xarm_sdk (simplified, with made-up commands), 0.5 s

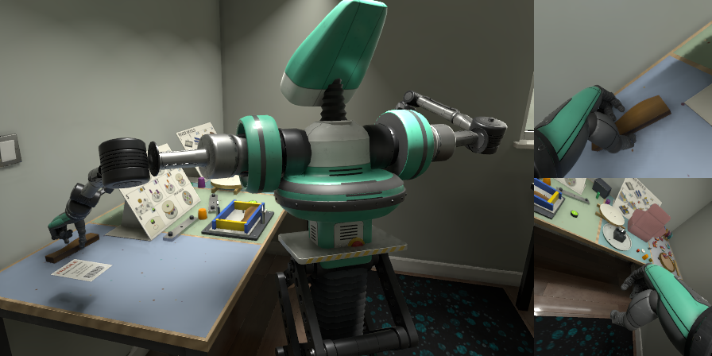R 473 -389 243, 0 1 -100, 77 64 1, 27, tips 16 18 124, 15 76 125, 6 44 74, -10 40 66, -22 39 60. L 330 740 25, 13 1 -99, -57 -82 -9, 30, tips 15 -16 124, 15 -77 125, 6 -43 74, -10 -40 66, -21 -39 60. Base. Camera -813 402 546, 93 -23 -29, -24 -97 0
right.set_servo_cartesian([473.1, -389.3, 243.4, 179.5, -0.3, 129.9])
right.set_gripper_position(235)
right.move_thumb(15.6, 18.1, 124.3)
right.move_index(15.3, 75.7, 125.1)
right.move_middle(6.2, 43.5, 73.9)
right.move_ring(-9.6, 40.4, 65.6)
right.move_little(-21.7, 38.7, 59.5)
left.set_servo_cartesian([330.2, 740.0, 25.2, -175.0, -5.9, -35.5])
left.set_gripper_position(261)
left.move_thumb(15.0, -15.8, 124.2)
left.move_index(14.9, -77.2, 125.4)
left.move_middle(6.4, -43.4, 74.3)
left.move_ring(-9.9, -40.2, 66.2)
left.move_little(-21.4, -39.0, 59.6)
base.move(0.0, 0.0, 0.0)

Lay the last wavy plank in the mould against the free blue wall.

right.move_thumb(15.5, 18.0, 124.3)
right.move_index(15.5, 75.0, 125.1)
right.move_middle(6.3, 43.5, 74.0)
right.move_ring(-9.7, 40.0, 65.2)
right.move_little(-21.1, 39.5, 58.7)
left.set_servo_cartesian([330.0, 739.9, 21.3, -174.9, -5.8, -35.5])
left.set_gripper_position(157)
left.move_thumb(15.0, -23.2, 124.2)
left.move_index(15.0, -66.4, 125.5)
left.move_middle(6.5, -43.1, 73.6)
left.move_ring(-9.9, -39.9, 65.4)
left.move_little(-20.7, -39.1, 59.2)
